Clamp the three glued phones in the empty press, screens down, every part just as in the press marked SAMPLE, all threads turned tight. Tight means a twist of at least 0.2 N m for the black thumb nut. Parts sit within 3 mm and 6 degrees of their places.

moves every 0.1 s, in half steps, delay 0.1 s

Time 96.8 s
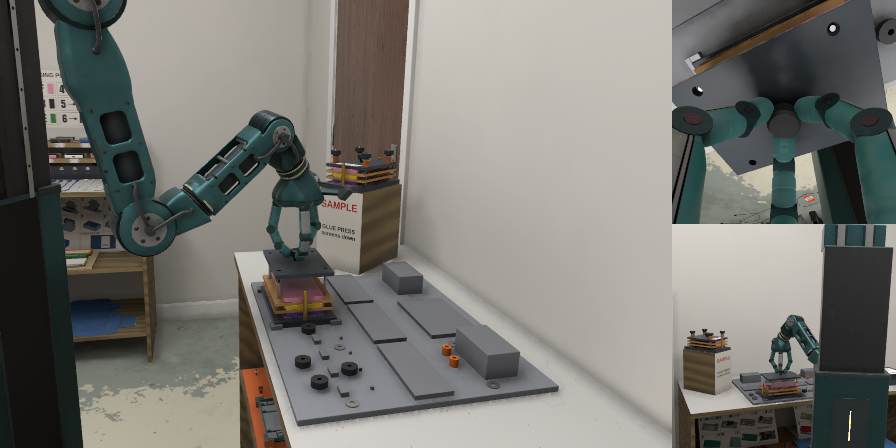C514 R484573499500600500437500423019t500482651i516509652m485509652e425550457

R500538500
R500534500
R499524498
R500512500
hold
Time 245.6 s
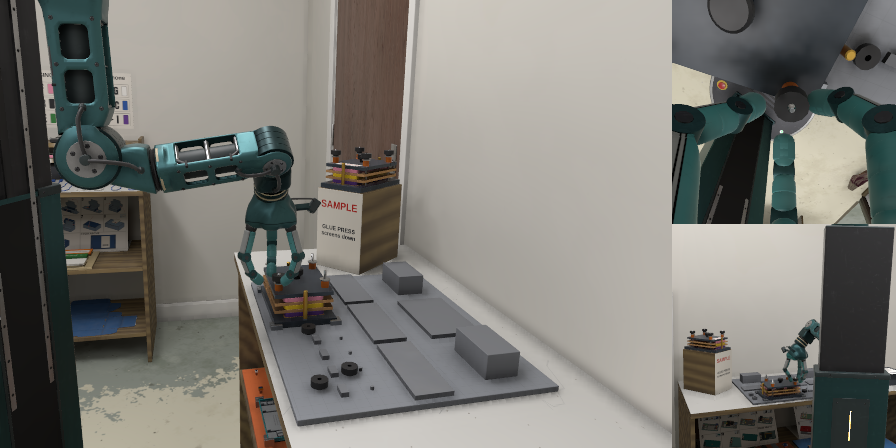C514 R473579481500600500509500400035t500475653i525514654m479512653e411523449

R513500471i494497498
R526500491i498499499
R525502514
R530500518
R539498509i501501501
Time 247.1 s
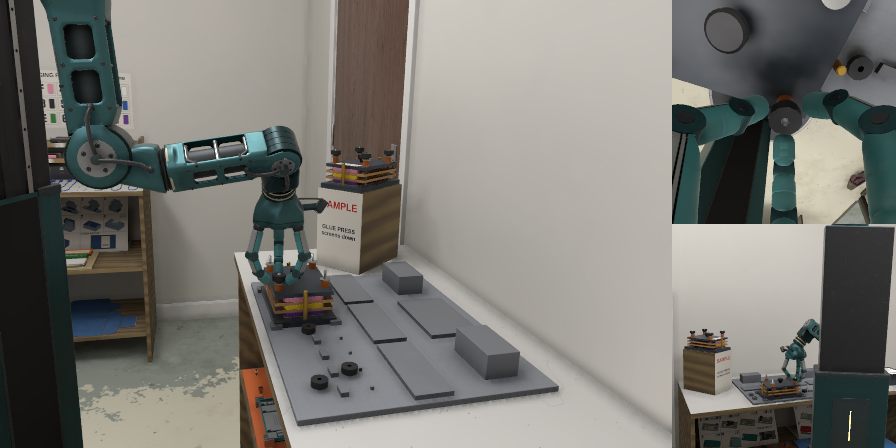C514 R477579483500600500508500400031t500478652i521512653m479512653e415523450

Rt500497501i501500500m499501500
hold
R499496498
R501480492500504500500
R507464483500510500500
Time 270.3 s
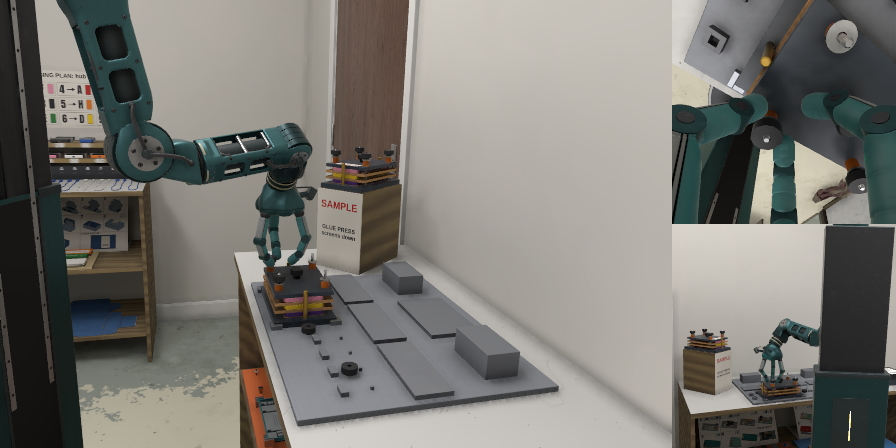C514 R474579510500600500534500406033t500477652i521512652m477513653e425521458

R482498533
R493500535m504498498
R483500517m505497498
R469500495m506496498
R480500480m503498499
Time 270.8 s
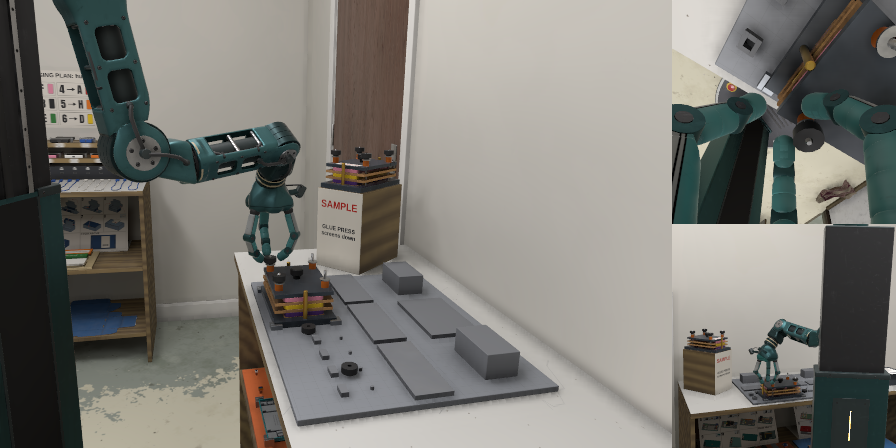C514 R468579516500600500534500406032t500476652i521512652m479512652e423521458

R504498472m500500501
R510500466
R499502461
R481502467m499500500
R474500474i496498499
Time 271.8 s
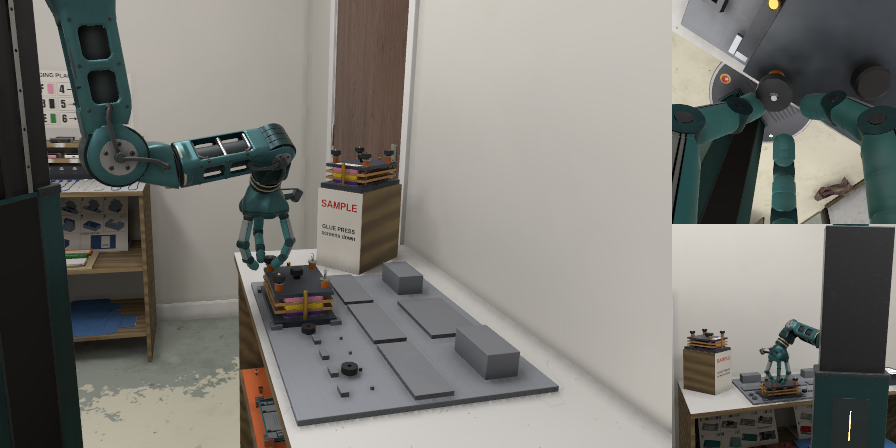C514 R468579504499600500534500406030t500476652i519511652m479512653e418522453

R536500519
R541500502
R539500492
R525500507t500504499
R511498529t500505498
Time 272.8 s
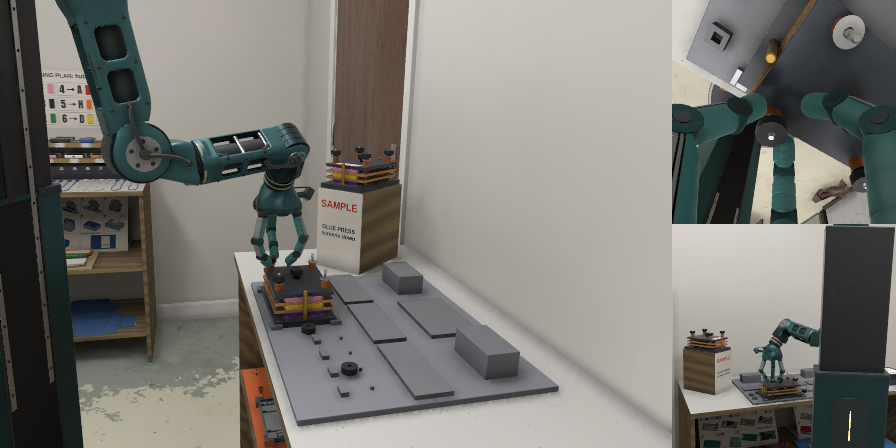C514 R473579510500600500534500406034t500476652i521512652m476514654e424521457

R488498538
R481498518m506497498
R470500492m505497498
R484502477m502499499
R507500473m499500500
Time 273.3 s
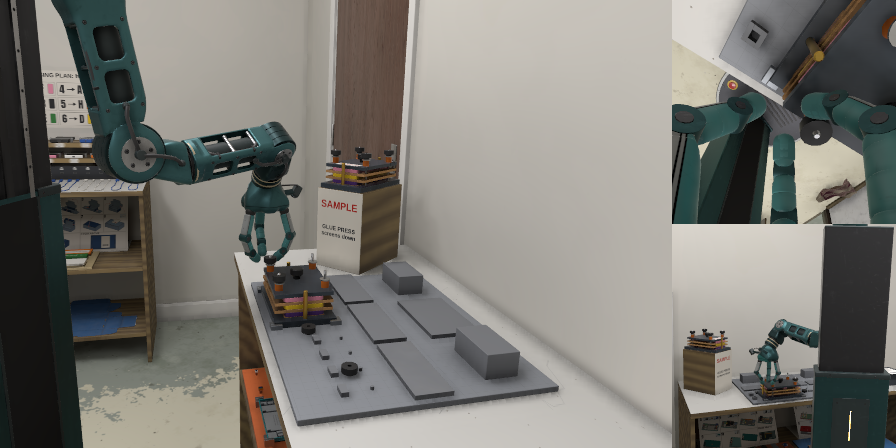C514 R467579515500600500534500406031t500475653i521512652m480512652e421522457

R508500467
R496502461
R480504462
R474500472
R493500473i495497499
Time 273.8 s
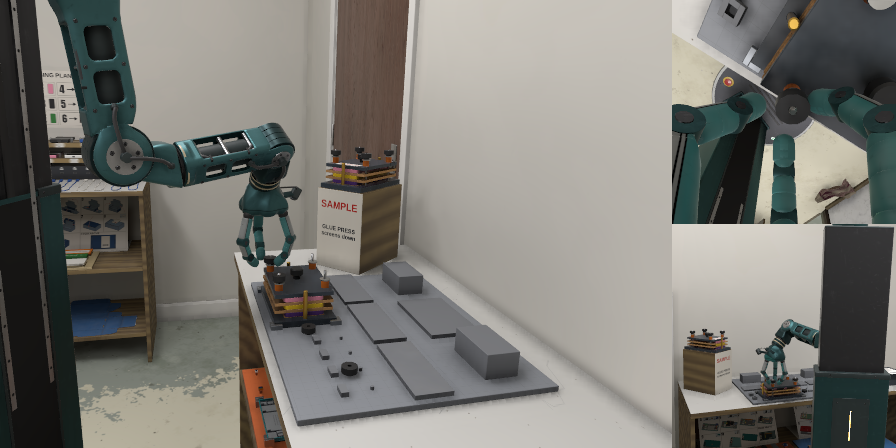C514 R467579507500600501534501406035t500476653i525515654m479512652e418522454

R518500474i494496498
R525502497i497498499
R520502520
R526500526i501501501
R540498521i501501500
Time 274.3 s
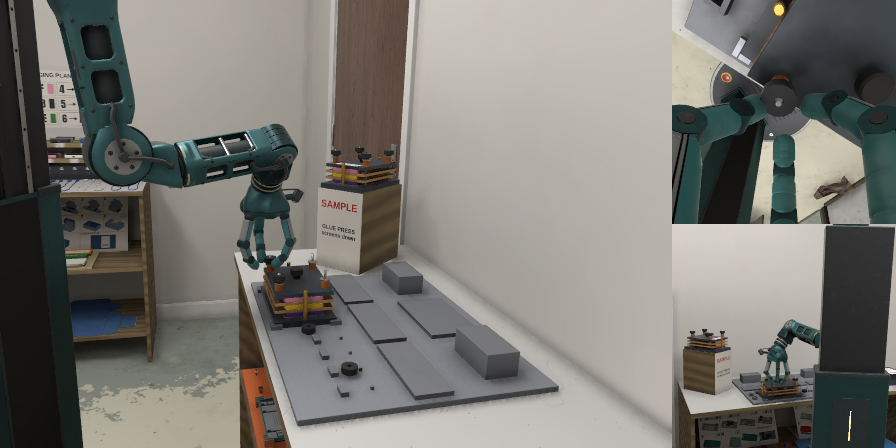C514 R468579505498600500535500406030t500478652i520512652m479512652e419522454

R549496509t500497500
R552498500t500499500
R526504501t500504498
R498502514t500506498
R472498516t500504499
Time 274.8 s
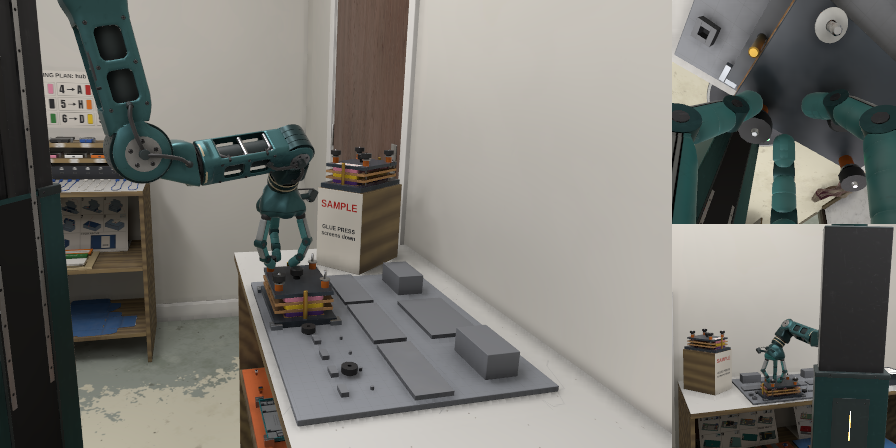C514 R476579507499600500534500406033t500474653i521512652m479512652e425521457

R463496510
R476498505t500500501
R492500503
hold
hold
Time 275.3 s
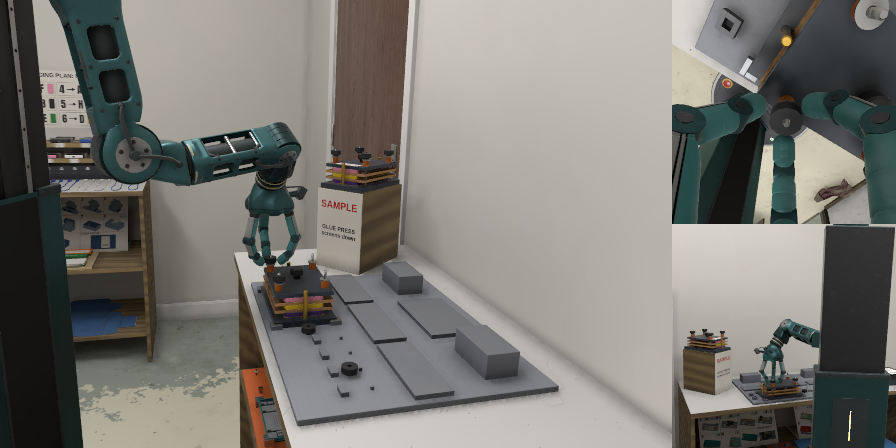C514 R470579510500600500534500406032t500476653i521512652m479512652e422522456

Rt500499499i501500500m499501500
hold
R499496498t500499500
R502478496500504500500
R507458490500508500500
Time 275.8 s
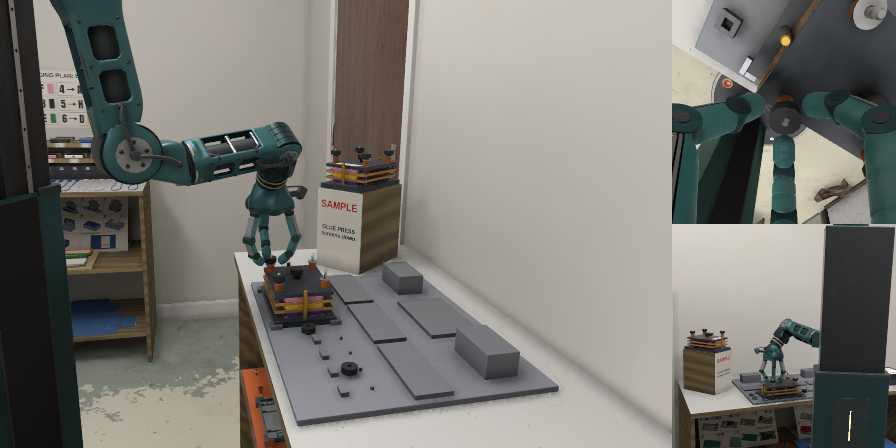C514 R470578509500600500534500406034t500475652i522513652m478513652e422522456

R516454474500520500500
R523464456500532500500
R524482448500538500500
R526498447500538500500
R527508448498538501500
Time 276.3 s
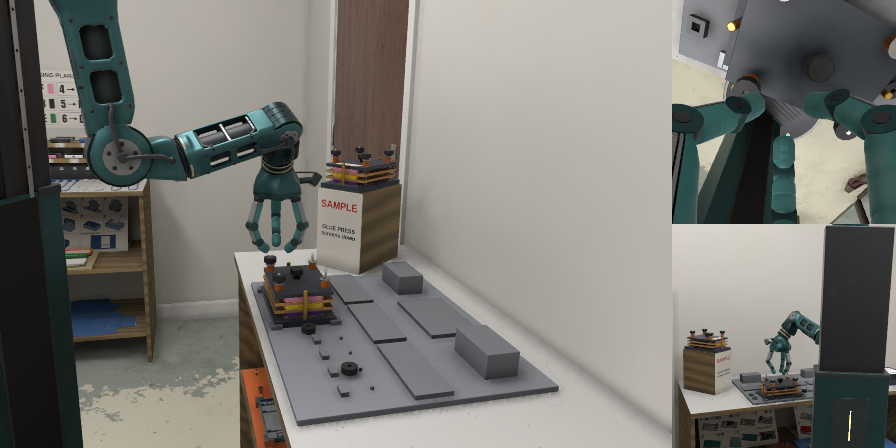C514 R475569500500600501510501401034t500474653i522513652m478513652e419522453

R528510447498538501500
R530510449499538498500
R527510448499538498500
R526510447499538498500
R526510447500540500500
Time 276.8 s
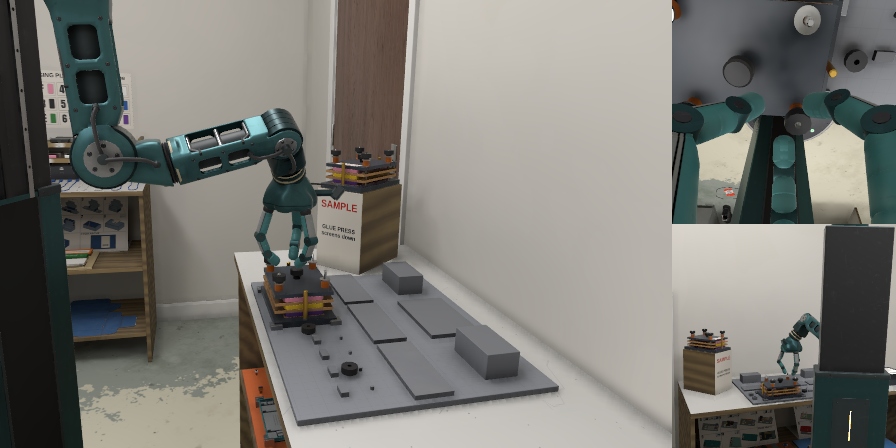C514 R482572486500600501475500403034t500474653i522513652m478513652e416523450

R527510448500540500500
R527510448497538500500
R527510448497538500500
R527510448499538498500
R527508448500538500500
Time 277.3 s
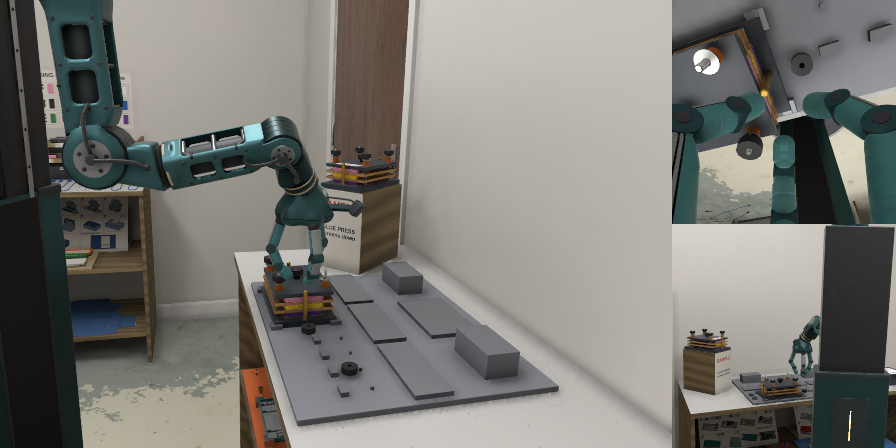C514 R489575472499600500443500418034t500474653i522513652m478513652e414523450

R528508447500538500500
R528510447499538498500
R527510448497538500500
R527508448499538498500
R527508448499538498500
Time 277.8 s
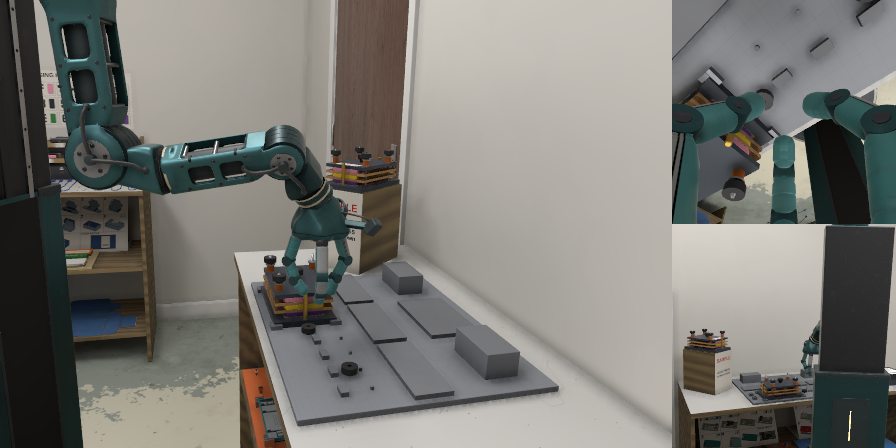C514 R497577458500600501418500443034t500474653i522513652m478513652e416523449

R527510448500538500500
R527510448498540501500
R528510447497540500500
R528508447499538498500
R527510448500538500500
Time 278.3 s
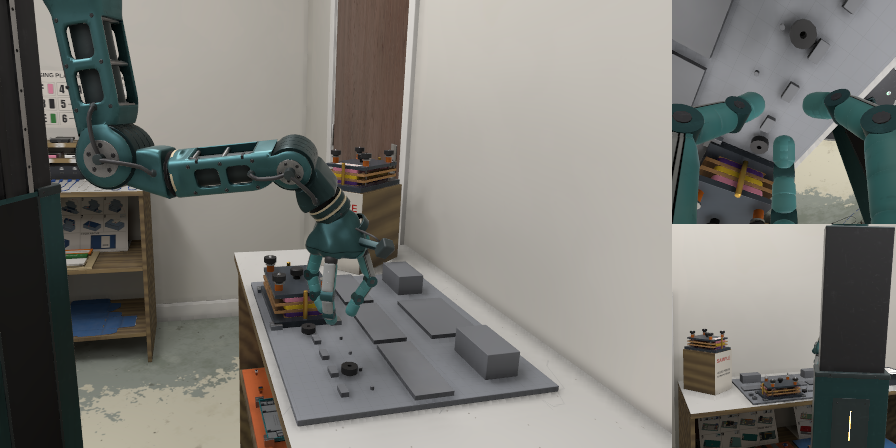C514 R504580444500600500403500475034t500474653i522513652m478513652e421522448

R526510451500536500500
R521518460497530500500
R515524469497522500500
R507520485
hold
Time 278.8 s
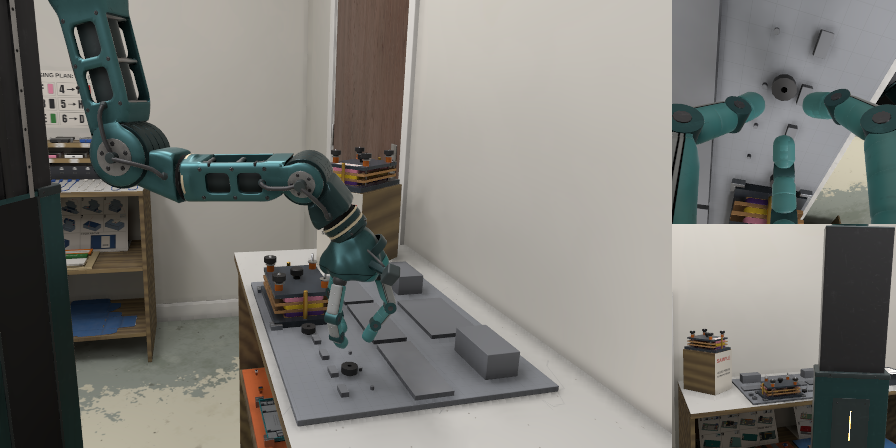C514 R509584434500600501400500502034t500474653i522513652m478513652e427521446

hold
hold
hold
R498518501
R498536501500502500500
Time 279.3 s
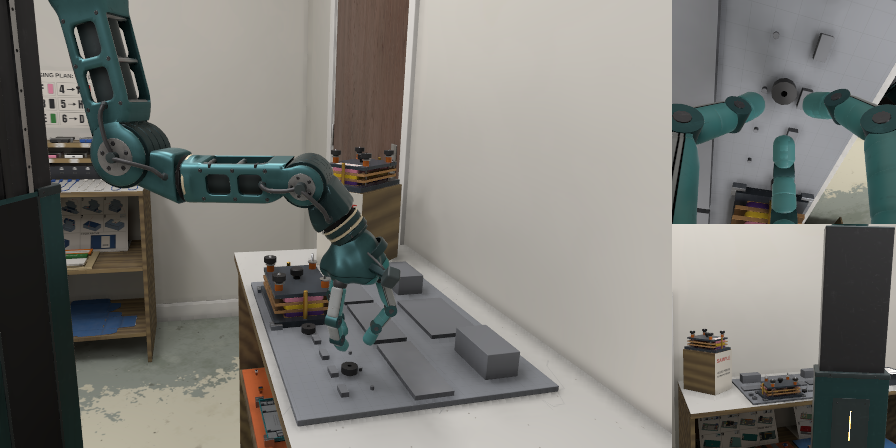C514 R509585434500600500400500502034t500474653i522513652m478513652e427521446

R498546501
R501544502500500497500
R498536501
R498526501
R500514500
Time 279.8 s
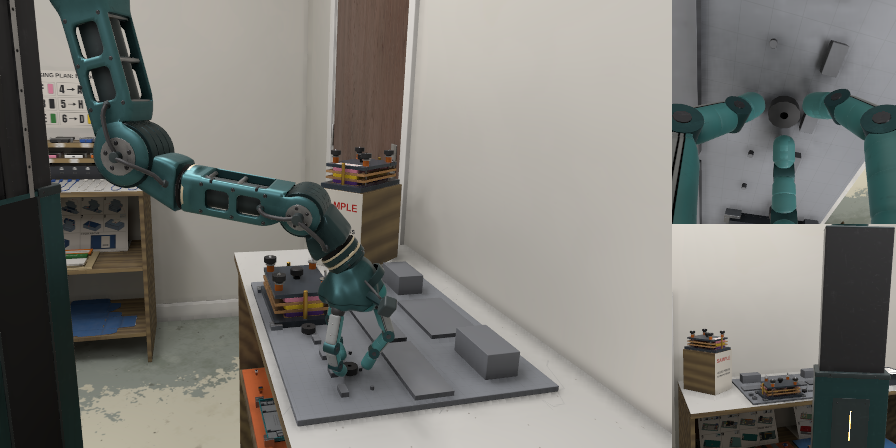C514 R509596434501600500400501502034t500474653i522513652m478513652e428521446

hold
hold
R500500500
Rt500503500i498499500m501499500
Rt500505500i496498500m503498500
Rt500505500
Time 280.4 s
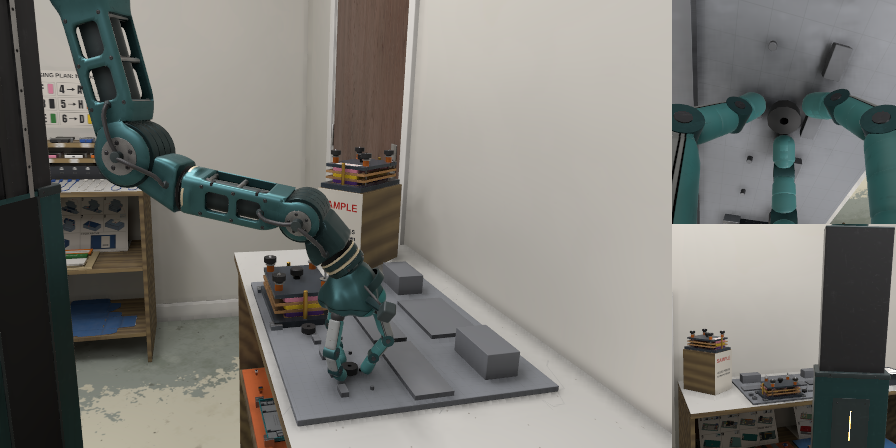C514 R509597434501600500400501502032t500476653i521512652m478513652e428521446

Rt500505500i496498500m503498500
Rt500505500i496498500m503498500
Rt500506500i496498500m503498500
Rt500500499i501500500m503498501
Rt500499499m501499500
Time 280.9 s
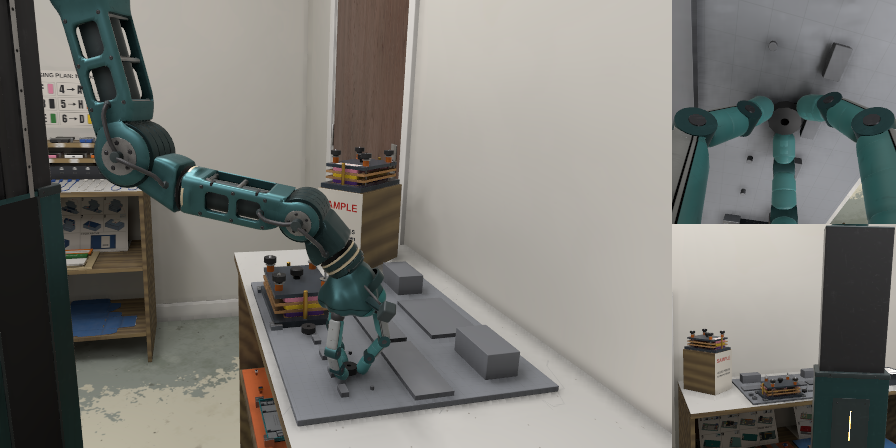C514 R509597434501600500400501502022t500482653i518510653m482510652e428521446

Rt500506497i493496497m504497498
Rt500511496i488493494m508495495
R501498502t500509497i490494496m506496496
R498484511500494500500t500509497i490494496m508496496
R495468524500486500500i490494495m508495496
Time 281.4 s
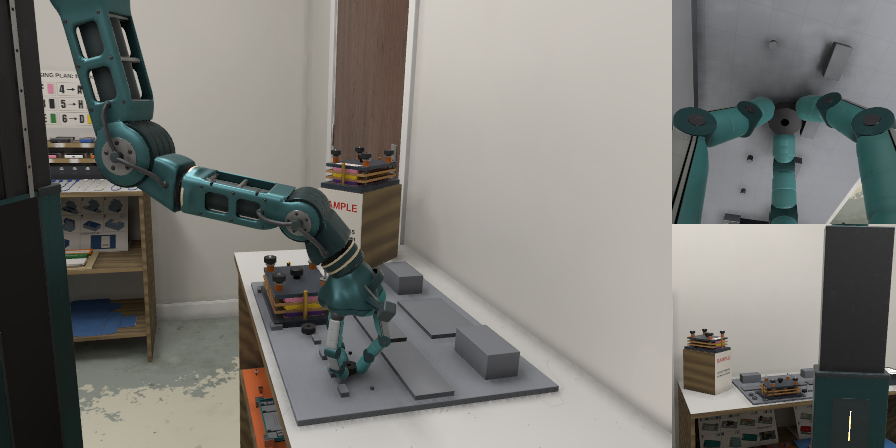C514 R509596434501600500400501502021t500483652i517510652m484509652e428521446

R491466539500476500500
R489470550500468500500i490494495
R489474557500462500500t500509496i490494495
R489476557500462500500
R489474557501464502500t500511495i488493494m510494495
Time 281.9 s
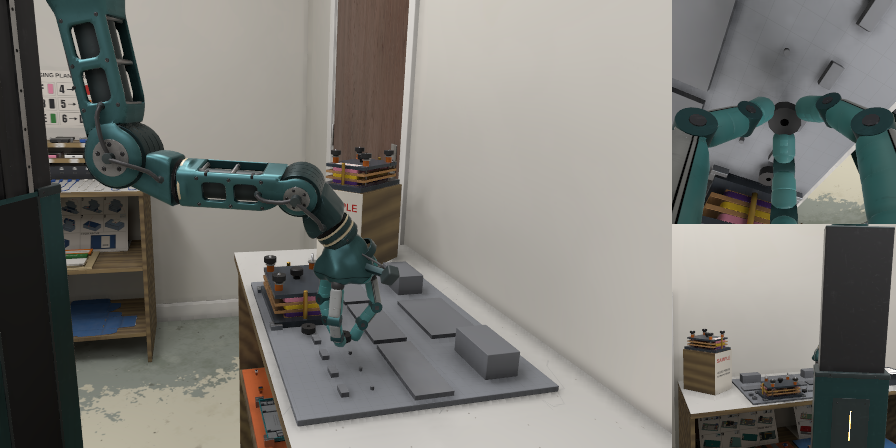C514 R507588446501600500403501476020t500483653i517510652m484509652e424522448

R489474557501464502500t500510496i489493495m509495496
R489474557500464500500i490493495
R488474558500464500500i490493495
R488474558501464502500t500509496i490493495m508495496
R488474555501464502500
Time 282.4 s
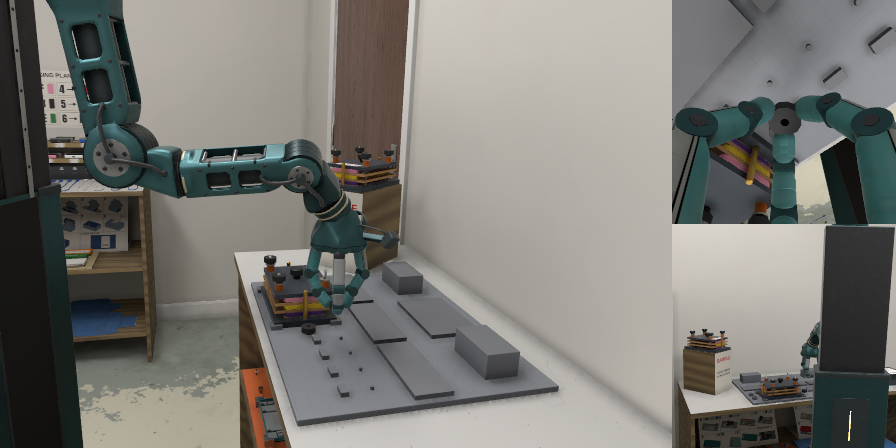C514 R504581462501600500416501445020t500483653i517510652m484509652e422522449

R491474556503464500500
R489474557503464500500
R489474557500464500500
R489474557500462500500
R489474557501462502500
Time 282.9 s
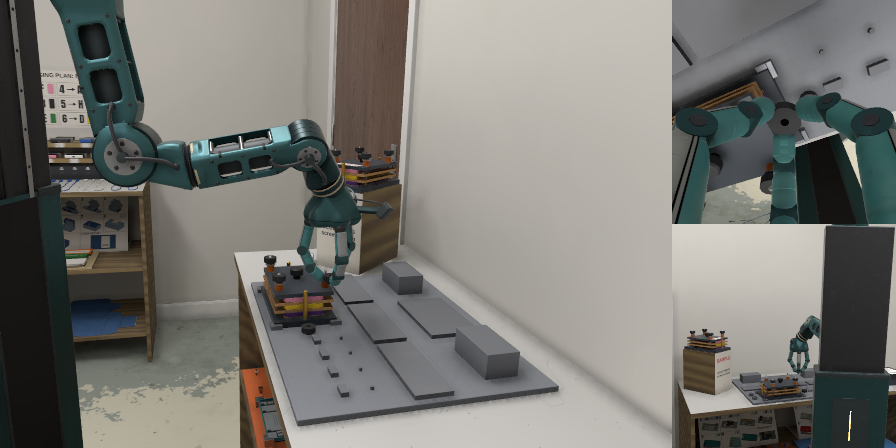C514 R501574477501600500439501421020t500483653i517510652m484509652e424522451

R490478554501466502500
R491492546500472500500
R493506532500480500500
R495508516501490502500
R499502506503496500500
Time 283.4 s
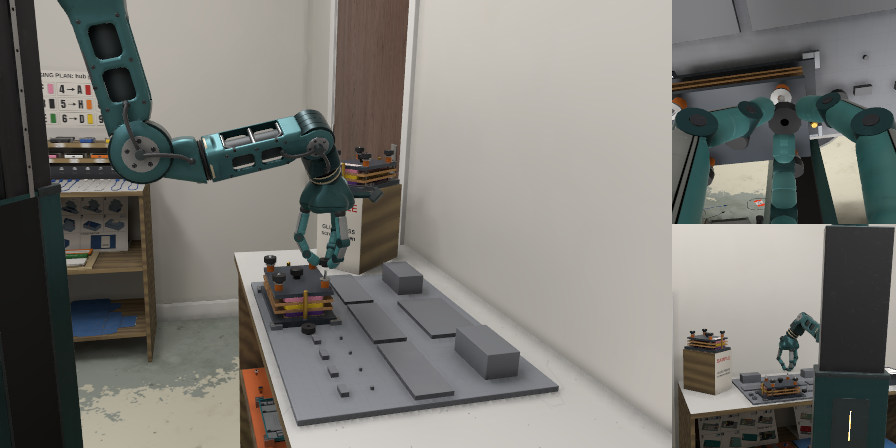C514 R499572488501600500461500408020t500483653i517510652m484509652e428521454

hold
hold
R502508499
R502514499i490493495
R502514499i490493495
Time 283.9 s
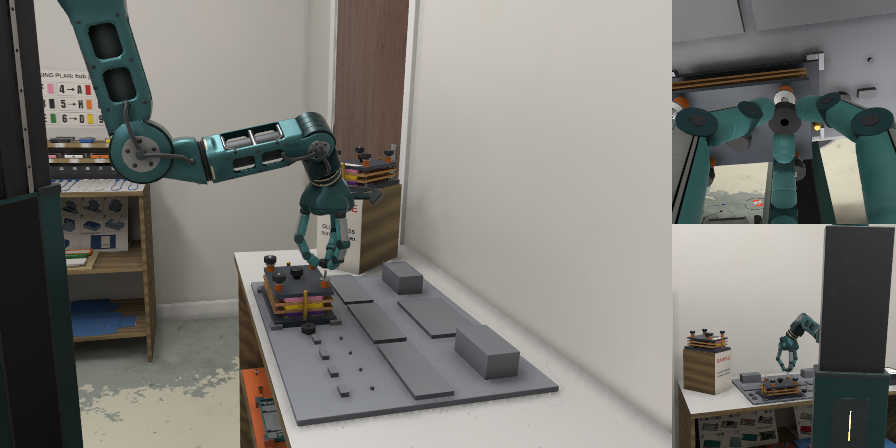C514 R499573488501600501462501407020t500483653i517510652m484509652e428521454

R502512499i490493495
Ri490493495
Ri491493495
Ri491493495
Ri491493495
R500502500t500510496i490492495m509495496
R500510500t500511495i489492494m510494495
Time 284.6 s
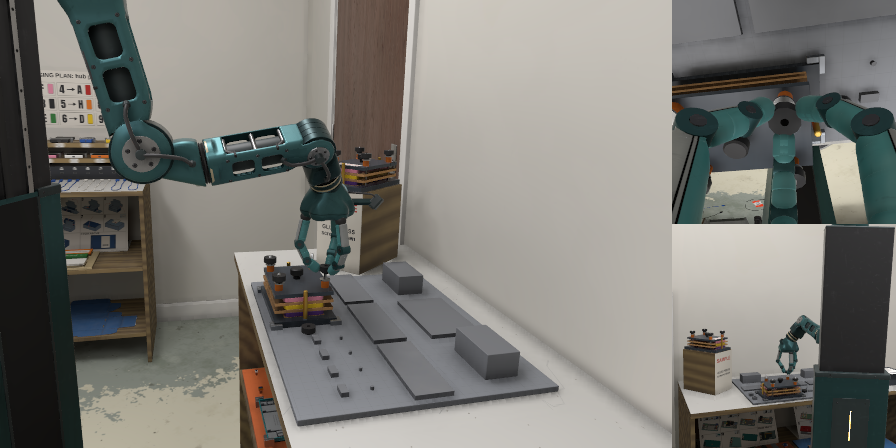C514 R499575488501600501462501408020t500483653i517510652m484509652e428521454

R500518500i489492494
R500514500i489492494
Ri489492494
Rt500511495i488491494m511493495
Rt500513494i487490493m512492494
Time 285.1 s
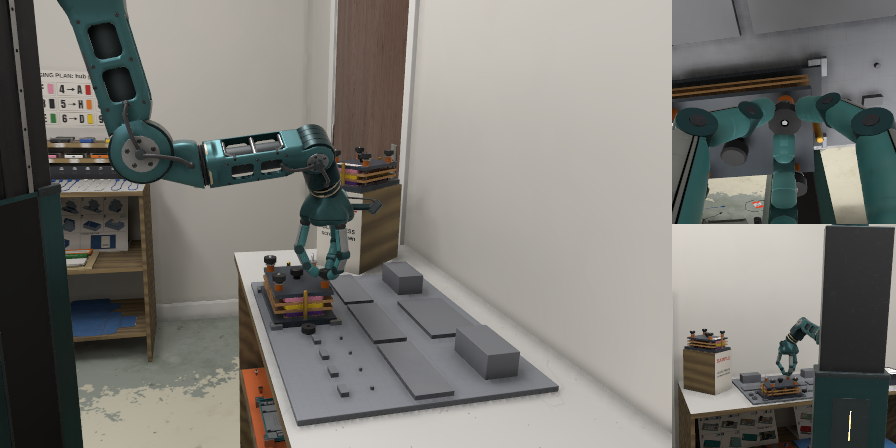C514 R499578488501600501462501407020t500483653i516509652m484509652e428521454

Rt500508496i492494496m507495496
Rt500503499i497498499m503498499
Rt500499500i501500500m499500500
Rt500499500i501501500m499501500
Rt500498500i502501500m498501500
Rt500498500i502501500m498501500
Rt500494500i504502500m496502500
R500500500i502501500
Rm498501500
